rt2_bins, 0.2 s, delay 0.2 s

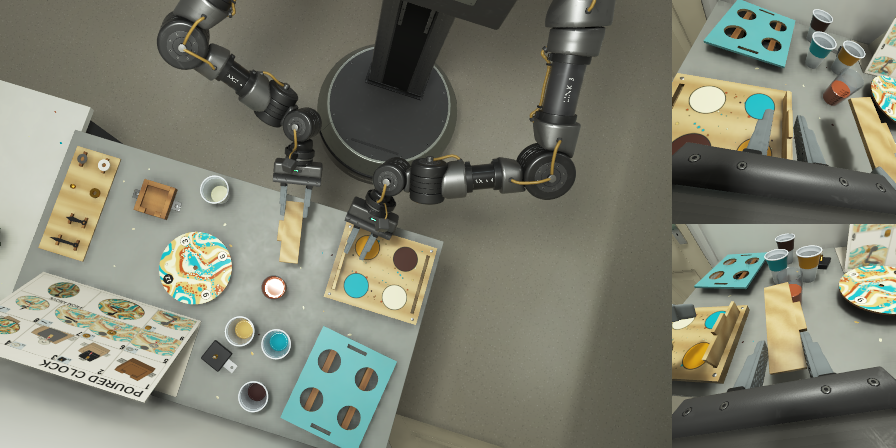R 600 -129 97, 86 17 -48, 22 -97 6, 43. L 647 41 116, 80 -11 -59, -10 -99 6, 28. Base. Camera 761 16 1344, -13 -3 -99, -32 95 1

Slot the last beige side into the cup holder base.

0 129 139 144 122 114 153 178 122 146 160 116 135 103 181 128 128 128
